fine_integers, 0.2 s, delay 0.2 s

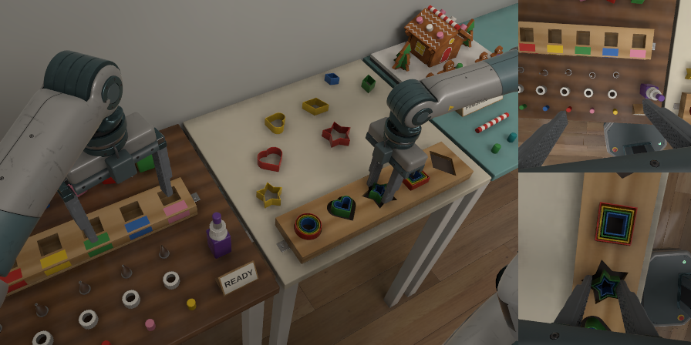R 431 -312 44, -1 1 -100, -98 20 1, 44. L 594 195 253, 0 0 -100, 0 -100 0, 128. Base. Camera 147 314 865, 47 -42 -78, -65 -76 2
43135,-31202,4439,-19829,24367,157,4353,59370,19471,25313,-31407,-6,36,12800,0,0,0

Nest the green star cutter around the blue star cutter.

43214,-31136,4381,-19842,24381,33,5854,59360,19462,25316,-31414,-6,22,12800,2,-1,-1
